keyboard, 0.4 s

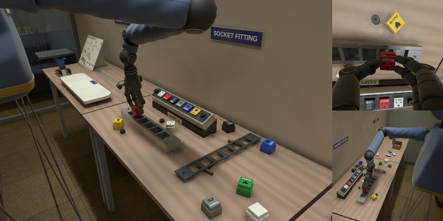R -169 506 1135, 4 98 17, -57 -12 81, 35, tips 0 -29 176, 15 29 178, -15 29 178. Base. Camera 1396, -2 43 90, 100 4 0

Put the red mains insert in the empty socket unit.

> d2 f14 s2 j1 x15
